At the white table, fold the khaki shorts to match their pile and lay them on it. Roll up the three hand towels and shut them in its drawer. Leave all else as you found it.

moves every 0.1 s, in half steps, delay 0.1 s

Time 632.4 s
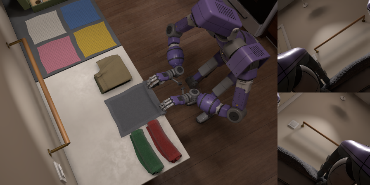C564 R520902454422544455461410480011t515532626i521557627m504559628r487556622e562884554 L538902419419543461538590520012t515468626i521439627m504442627r487444622e646882400

R501498502505500489500t501521493i499486495m501490496r501492499 L500496500505500489500m500508499r501507499
R501498502508500487500t503531488i498481492m501488495 L500498500507498488500t501491498i500506498m500504498r501504499
R501498502508500487500t504533486i497479491m501487494r502493497 L502498499507498488500t502480494i499512496m501506496
Ri496483492 L502500499506500491500t503470489i499517494m501509495
Lt503469487i499519493m501510495
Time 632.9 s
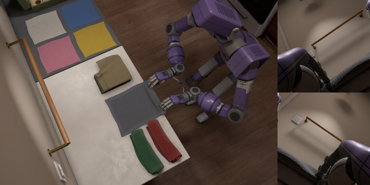C564 R520901455426553458453415476000t514539624i524551626m504555626r488549622e561884556 L539901420423552463546585524005t516464624i521442626m504445626r488449622e647881399

hold
Lm501510495
Ri499483492 Lm501511495r500502500
R496500501503502493500e492494498 L499502498504500495500t502474488
R494496499505502489500 L496498498505500489500
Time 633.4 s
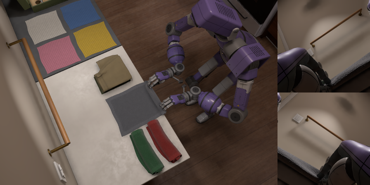C564 R520901455427554458452416475000t513539624i522552626m504555625r488548621e561883556 L539901419424554464548584525001t517461624i523444626m505445626r488450622e647881399

R493494497509500484500 L493496497509500484500
R492492498511500481500 L493494497511500481500i497517492e490488485
R491490497512500478500 L495492496512500478500
R492490496510500476500 L492490496512500475500
R492490496512500475500 L492490496514500474500
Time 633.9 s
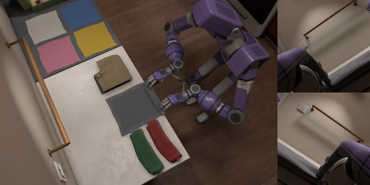C564 R519899454439570464438429468000t513539624i523552626m504555625r488547621e557881555 L538899419435570470562572532001t516461624i523444626m505446626r488452622e644878395

R492490496513500477500 L492490496515500476500
R492492496512500475500m501490496e474482486 L492492496515500476500
R492492496512500475500 L492494496512500475500
R492492496514500474500 L492494496512500475500
R492494496514500474500 L492494496514500474500e468478485
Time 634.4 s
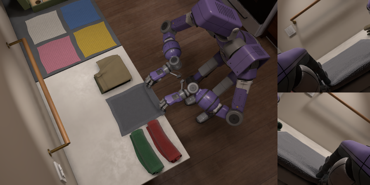C564 R518898453457586473423449461000t513539624i523551626m504554626r488546620e551877552 L536898418453586479576551540000t517461624i522445625m505446626r488452622e638874392

R492496496513500477500 L492494496515500476500
R491494497513500477500 L492496496513500477500
R492494496512500475500 L492496496512500475500
R492494496512500475500 L492496496514500474500
R491498497513500477500 L492498496515500476500
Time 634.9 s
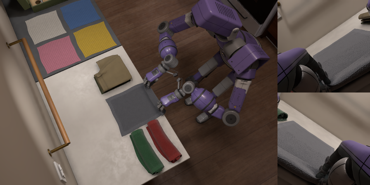C564 R517897453478596484415473456000t513539624i523551625m504554625r488546620e545873546 L535897418474596490585527545000t517461624i522445625m505446626r488452622e630869389

R491496497513500477500 L492498496513500477500
R492496496512500475500e478478474 L492496496512500475500
R492498496514500474500 L491496497512500475500
R489498495514500474500 L491500497512500475500
R489498495512500475500 L491500494514500474500
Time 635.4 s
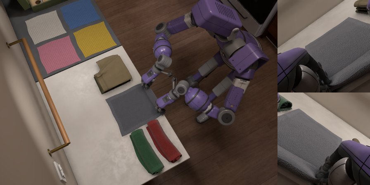C564 R515896452501600496411499454000t513539624i523551625m504554625r488546620e540868539 L534896417497600502589502546000t517461624i522445625m505447625r488452622e621865390

R491498497513500477500 L491500494515500476500e467480501
R489498495513500477500t505528487 L491500494513500477500
R489500495515500476500 L491500494512498475500
R489502495514500474500 L489500495514498474500
R489502495514500474500 L488502493515500473500
